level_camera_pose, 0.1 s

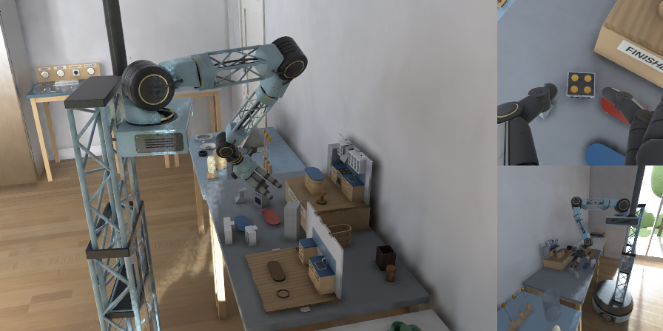R 6 929 1936, 45 82 37, 63 0 -77, 71, tips 0 -49 176, 30 125 157, 0 46 178, -30 122 159. Base. Camera 1046, -1 40 92, 100 3 0
R501732734545582537563500423071t500500500i500500500m500500500r500500500 B500500500

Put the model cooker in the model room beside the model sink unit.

R501738733545582537563500423072m500501500r500503497
